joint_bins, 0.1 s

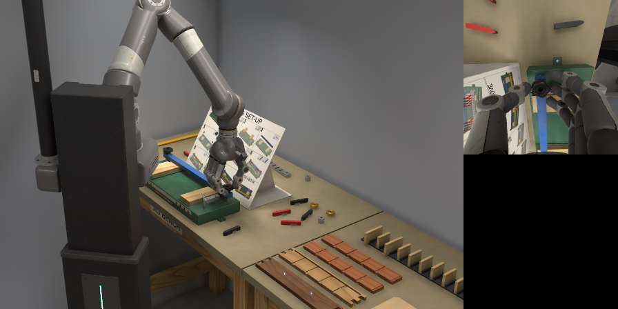R joints 1 46 -61 137 58 49 101, 265 -296 100, 0 0 -100, -64 77 0, 37, tips 0 -31 176, 30 25 177, 0 30 179, -30 23 177. Torso joints 880. Base. Camera -1614 -621 1053, 90 15 -40, 17 -99 0

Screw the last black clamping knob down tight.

128 128 128 128 128 128 128 78 128 129 128 128 128 128 128 128 128 128 128 128 128 128 128 128
